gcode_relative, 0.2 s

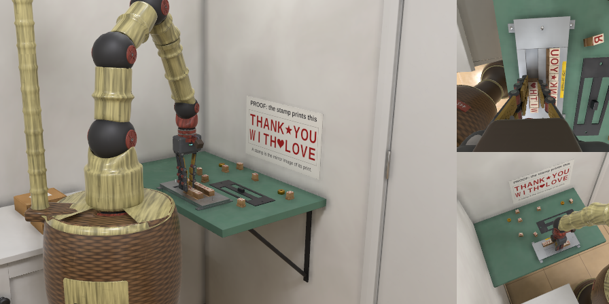R 474 -141 46, -1 0 -100, 65 -76 -1, 21. Camera -1448 -416 723, 96 7 -28, 7 -100 1

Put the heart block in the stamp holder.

G91 G1 X-0.8 Y0.4 Z-2.7 A0.0 B0.0 C0.0 S10.1
